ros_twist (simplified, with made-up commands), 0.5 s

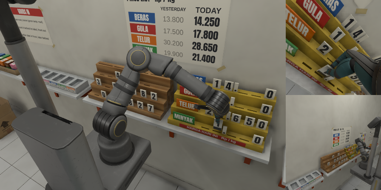R 371 -335 950, 4 0 -100, 99 -10 4, 0, tips 12 29 105, 14 43 105, 6 36 60. Base. Camera -345 -439 1585, 68 46 -57, 51 -86 -9

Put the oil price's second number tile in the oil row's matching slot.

twist: {linear: {x: 0.001, y: 0.001, z: -0.037}, angular: {x: 0.00, y: 0.02, z: -0.01}}
gripper: {position: 0.000}
thumb: {thumb_x: 0.000, thumb_y: 0.000, thumb_z: 0.000}
index: {index_x: 0.000, index_y: 0.000, index_z: 0.000}
middle: {middle_x: 0.000, middle_y: 0.000, middle_z: 0.000}
cmd_vel: {linear: {x: 0.000, y: 0.000}, angular: {z: 0.000}}
